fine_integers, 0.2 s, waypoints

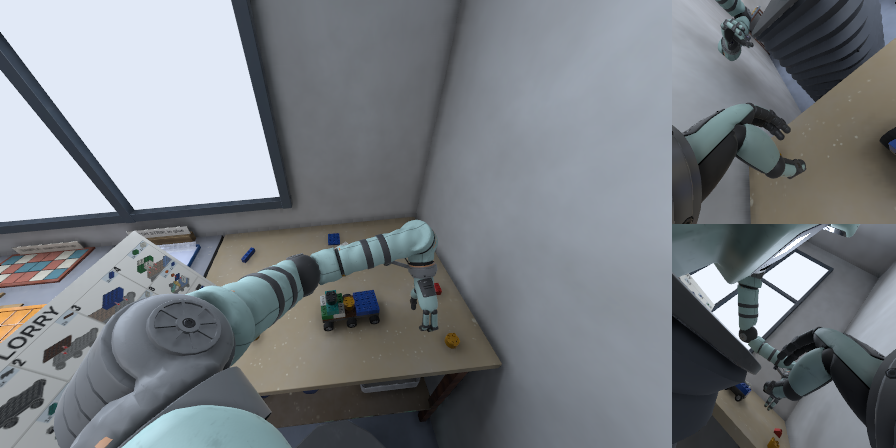R 198 -102 157, 29 82 -50, 17 47 87, 35, tips 13 16 104, 18 63 106, 4 64 105. L 446 108 76, -1 1 -100, 61 79 0, 41, tips 13 -12 104, 20 -66 105, 5 -66 106. Base. Head 40 35. Camera 104 56 623, 58 53 -63, 64 -77 -5
19814,-10215,15650,4390,25472,14689,3499,1257,1567,10444,1765,6295,10558,366,6357,10506,44577,10766,7611,-10060,-29591,-152,4134,1267,-1246,10425,1983,-6648,10498,490,-6631,10558,0,0,0,6977,6115

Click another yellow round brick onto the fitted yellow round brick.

19832,-10271,15640,4386,25476,14687,3489,1269,1545,10445,1762,6310,10561,369,6359,10502,47579,3091,5846,-10014,-29705,-114,4101,1266,-1193,10427,1985,-6629,10496,512,-6676,10591,-3,1,-3,6972,6116
